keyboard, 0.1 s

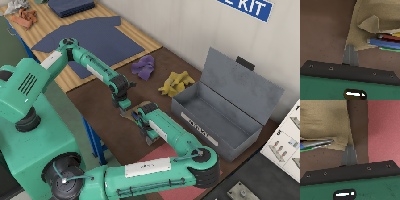R -21 998 702, -1 100 0, 61 1 -79, 0. L -160 998 882, 1 100 1, 61 0 -79, 0. Base. Camera 1012, -1 71 70, 100 2 0

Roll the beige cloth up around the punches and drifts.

R> a3 s3 L> a4 f1 s1
